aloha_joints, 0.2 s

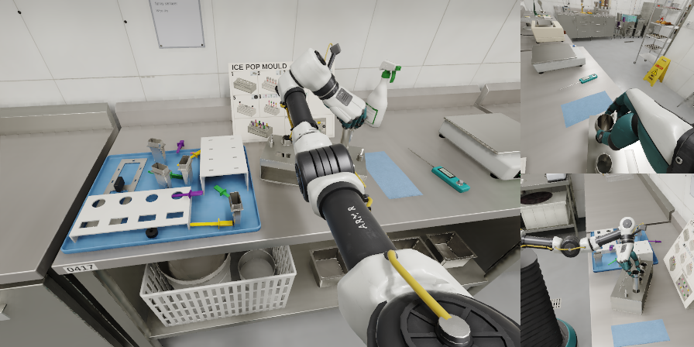R joints 68 36 35 -35 -110 131, 431 -694 1100, 12 -48 -87, -97 -24 0, 17, tips 15 24 124, 15 68 125, 6 45 63, -10 42 56, -22 42 51. Torso joints 357. Base. Head -38 39. Camera 75 -59 1468, 59 -48 -65, -62 -78 2
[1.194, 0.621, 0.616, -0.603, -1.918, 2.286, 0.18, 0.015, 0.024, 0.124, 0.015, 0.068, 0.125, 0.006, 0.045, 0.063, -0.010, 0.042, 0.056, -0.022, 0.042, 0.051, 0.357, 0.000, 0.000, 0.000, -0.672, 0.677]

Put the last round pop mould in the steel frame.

[1.193, 0.621, 0.617, -0.603, -1.919, 2.285, 0.02, 0.016, 0.037, 0.122, 0.017, 0.056, 0.122, 0.006, 0.045, 0.063, -0.010, 0.042, 0.056, -0.022, 0.042, 0.051, 0.357, 0.000, 0.000, 0.001, -0.671, 0.677]
